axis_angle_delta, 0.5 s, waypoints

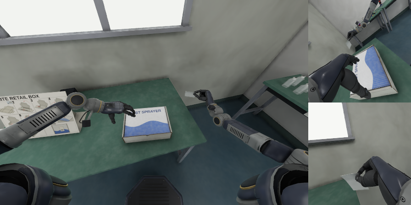R 642 -291 954, 69 61 -39, 71 -43 56, 0, tips 16 43 124, 17 54 125, 7 45 65, -10 42 57, -22 42 53. L 430 171 961, 7 -20 -98, -29 93 -21, 96, tips 15 12 123, 21 -106 124, 4 -107 125, -13 -107 122, -28 -104 102. Base. Head 0 48. Camera 112 0 1453, 67 0 -75, 0 -100 0

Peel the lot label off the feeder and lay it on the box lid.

right position: -1.5 2.9 1.1; rotation: -0.18 -0.17 0.97 4.1; thumb: -0.1 0.3 -0.2; index: 0.1 -0.4 -0.2; middle: 0.0 0.0 0.0; ring: 0.0 0.0 0.1; little: 0.1 -0.1 0.0
left position: 1.4 -1.2 -0.1; thumb: -0.1 -0.1 0.0; index: 0.0 0.0 0.0; middle: 0.0 0.1 0.1; ring: 0.0 0.0 0.0; little: 0.0 0.0 0.0
base: 0.0 0.0 0.0
